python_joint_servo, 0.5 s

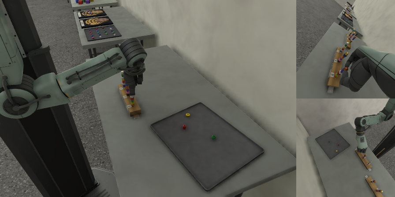R joints -70 -10 116 34 -91 -65, 77 351 105, 0 0 -100, -77 64 0, 5, tips 22 38 129, 24 72 131, 8 52 89, -13 48 79. Torso joints 772. Base. Camera 635 -65 594, -59 53 -61, 69 73 -3
arm.servo_j([-1.227, -0.173, 2.017, 0.601, -1.589, -1.137])
arm.gripper.move(0.005)
arm.move_thumb(0.022, 0.038, 0.129)
arm.move_index(0.024, 0.072, 0.131)
arm.move_middle(0.008, 0.052, 0.089)
arm.move_ring(-0.013, 0.048, 0.079)
torso.move(0.772)
base.move(0.000, 0.000, 0.000)

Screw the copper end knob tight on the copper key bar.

arm.servo_j([-1.229, -0.170, 2.016, 0.599, -1.591, -1.132])
arm.gripper.move(0.000)
arm.move_thumb(0.023, 0.047, 0.125)
arm.move_index(0.026, 0.061, 0.127)
arm.move_middle(0.008, 0.052, 0.087)
arm.move_ring(-0.013, 0.048, 0.078)
